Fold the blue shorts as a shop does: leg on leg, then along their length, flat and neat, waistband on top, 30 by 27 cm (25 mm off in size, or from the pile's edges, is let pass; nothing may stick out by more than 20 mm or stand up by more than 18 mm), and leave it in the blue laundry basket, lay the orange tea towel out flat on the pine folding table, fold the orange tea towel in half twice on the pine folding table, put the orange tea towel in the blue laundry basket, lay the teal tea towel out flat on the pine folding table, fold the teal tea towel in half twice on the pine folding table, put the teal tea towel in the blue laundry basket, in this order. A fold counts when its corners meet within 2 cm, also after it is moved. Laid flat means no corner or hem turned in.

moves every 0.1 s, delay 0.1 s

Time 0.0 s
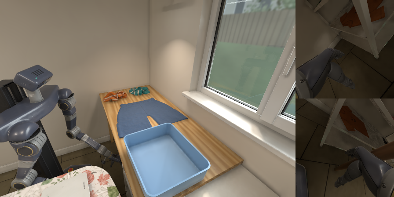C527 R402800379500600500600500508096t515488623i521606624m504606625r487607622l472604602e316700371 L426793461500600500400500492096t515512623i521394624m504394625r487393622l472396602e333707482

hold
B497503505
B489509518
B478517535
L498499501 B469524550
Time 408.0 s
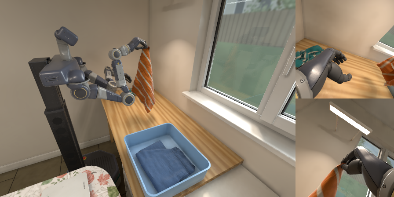C527 R492531506575537555530407522000t514544624i521556627m504542623r487547621l472549609e462611461 L450620573560550438428500430050t515486624i521421626m504421625r488420622l472419610e421615518

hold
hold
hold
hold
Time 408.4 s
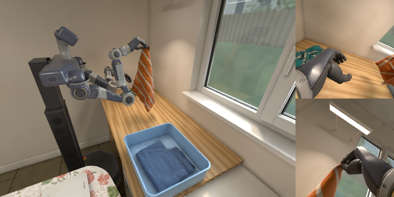C527 R492531506575537555530407522000t514544624i521556627m504542623r487547621l472549609e462611461 L450620573560550438428500430050t515486624i521421626m504421625r488420622l472419610e421615518

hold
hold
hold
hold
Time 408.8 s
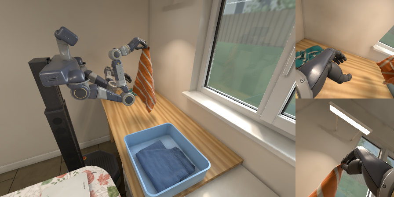C527 R492531506575537555530407522000t514544624i521556627m504542623r487547621l472549609e462611461 L450620573560550438428500430050t515486624i521421626m504421625r488420622l472419610e421615518

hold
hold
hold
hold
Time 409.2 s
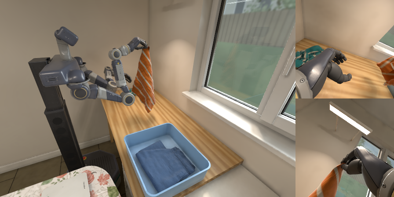C527 R492531506575537555530407522000t514544624i521556627m504542623r487547621l472549609e462611461 L450620573560550438428500430050t515486624i521421626m504421625r488420622l472419610e421615518

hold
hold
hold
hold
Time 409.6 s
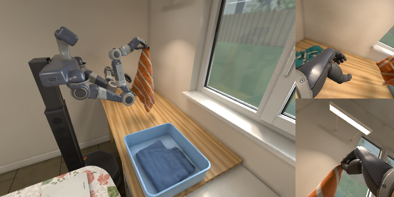C527 R492531506575537555530407522000t514544624i521556627m504542623r487547621l472549609e462611461 L450620573560550438428500430050t515486624i521421626m504421625r488420622l472419610e421615518

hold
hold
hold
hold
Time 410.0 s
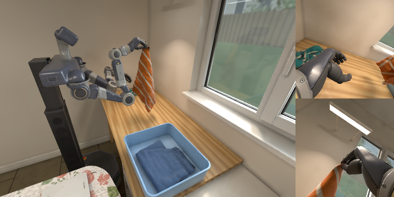C527 R492531506575537555530407522000t514544624i521556627m504542623r487547621l472549609e462611461 L450620573560550438428500430050t515486624i521421626m504421625r488420622l472419610e421615518

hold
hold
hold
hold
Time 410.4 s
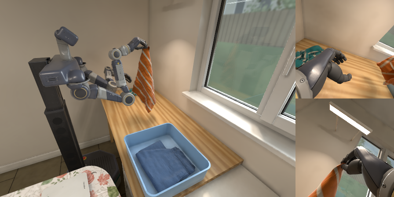C527 R492531506575537555530407522000t514544624i521556627m504542623r487547621l472549609e462611461 L450620573560550438428500430050t515486624i521421626m504421625r488420622l472419610e421615518

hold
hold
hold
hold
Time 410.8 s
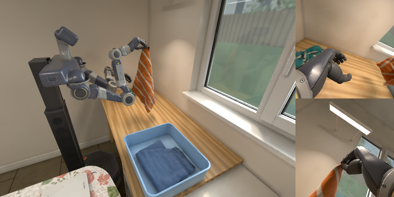C527 R492531506575537555530407522000t514544624i521556627m504542623r487547621l472549609e462611461 L450620573560550438428500430050t515486624i521421626m504421625r488420622l472419610e421615518

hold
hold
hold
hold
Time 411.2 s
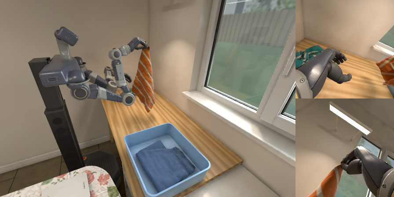C527 R492531506575537555530407522000t514544624i521556627m504542623r487547621l472549609e462611461 L450620573560550438428500430050t515486624i521421626m504421625r488420622l472419610e421615518

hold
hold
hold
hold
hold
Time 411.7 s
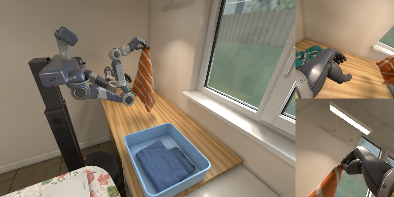C527 R492531506575537555530407522000t514544624i521556627m504542623r487547621l472549609e462611461 L450620573560550438428500430050t515486624i521421626m504421625r488420622l472419610e421615518

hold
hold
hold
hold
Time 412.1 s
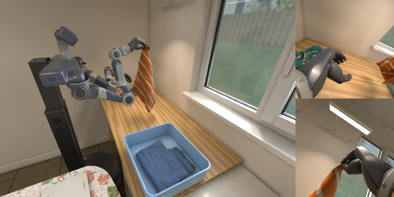C527 R492531506575537555530407522000t514544624i521556627m504542623r487547621l472549609e462611461 L450620573560550438428500430050t515486624i521421626m504421625r488420622l472419610e421615518

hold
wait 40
R499499499500498500500 L501498497499502499500
R499499498500495500500 L503496497498503499500e499503503
R500499498500494500500 L504494499498503498500e484531509
